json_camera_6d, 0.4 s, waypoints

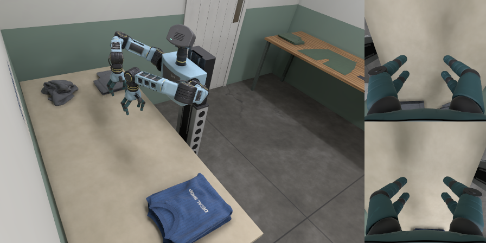R -393 -188 1562, -12 76 64, 82 -28 50, 69, tips 18 -43 131, 19 43 131, -19 43 131, -19 -43 131. L -278 -71 1441, -11 76 64, -82 29 -49, 69, tips 19 43 131, 19 -43 131, -19 -43 131, -19 43 131. Base. Camera 1148, 12 -76 -64
{"right": {"position": [-0.393, -0.188, 1.562], "rotation": [-0.560, -0.582, 0.589, 0.819, -0.285, 0.498], "gripper": 0.069, "thumb": [0.018, -0.043, 0.131], "index": [0.019, 0.043, 0.131], "middle": [-0.019, 0.043, 0.131], "ring": [-0.019, -0.043, 0.131]}, "left": {"position": [-0.278, -0.071, 1.441], "rotation": [0.557, 0.581, -0.593, -0.822, 0.287, -0.491], "gripper": 0.069, "thumb": [0.019, 0.043, 0.131], "index": [0.019, -0.043, 0.131], "middle": [-0.019, -0.043, 0.131], "ring": [-0.019, 0.043, 0.131]}, "base": [0.000, 0.000, 0.000]}

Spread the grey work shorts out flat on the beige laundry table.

{"right": {"position": [-0.393, -0.189, 1.562], "rotation": [-0.560, -0.582, 0.589, 0.819, -0.284, 0.498], "gripper": 0.069, "thumb": [0.018, -0.043, 0.131], "index": [0.019, 0.043, 0.131], "middle": [-0.019, 0.043, 0.131], "ring": [-0.019, -0.043, 0.131]}, "left": {"position": [-0.278, -0.071, 1.441], "rotation": [0.557, 0.581, -0.593, -0.822, 0.287, -0.492], "gripper": 0.070, "thumb": [0.019, 0.043, 0.131], "index": [0.019, -0.043, 0.131], "middle": [-0.019, -0.043, 0.131], "ring": [-0.019, 0.043, 0.131]}, "base": [0.019, -0.121, 0.000]}
